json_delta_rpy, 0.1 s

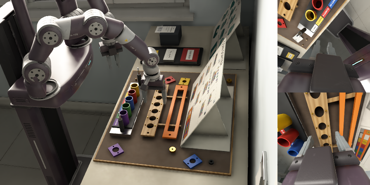R 455 9 78, 0 0 -100, 100 0 0, 76. L 252 107 189, 0 0 -100, -87 -50 0, 26. Base. Camera 804 -1191 1071, -26 75 -60, 96 24 -12

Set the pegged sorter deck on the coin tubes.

{"right": {"position": {"x": -0.4, "y": -0.3, "z": -3.0}}}
